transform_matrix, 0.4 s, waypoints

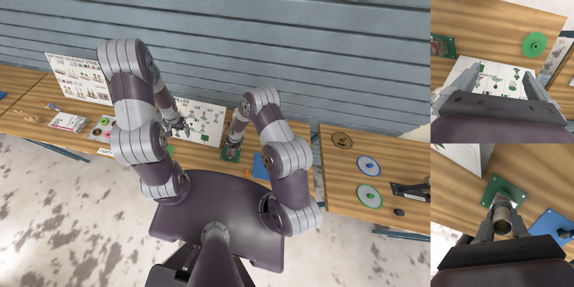R 390 -1 882, 0 0 -100, 64 -77 0, 37. L 348 298 1016, 0 0 -100, 0 100 0, 94. Base. Camera 4 17 1684, 43 10 -90, 23 -97 0
right matrix: 0.772 0.636 0.001 0.390 0.636 -0.772 0.001 -0.001 0.001 0.000 -1.000 0.882; gripper: 0.037
left matrix: -1.000 0.000 -0.002 0.348 0.000 1.000 -0.002 0.298 0.002 -0.002 -1.000 1.016; gripper: 0.094
base: 0.000 0.000 0.000

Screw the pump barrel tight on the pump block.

right matrix: 0.752 0.660 0.000 0.389 0.660 -0.752 0.000 -0.001 0.000 0.000 -1.000 0.883; gripper: 0.051
left matrix: -1.000 0.000 -0.002 0.347 0.000 1.000 -0.002 0.298 0.002 -0.002 -1.000 1.017
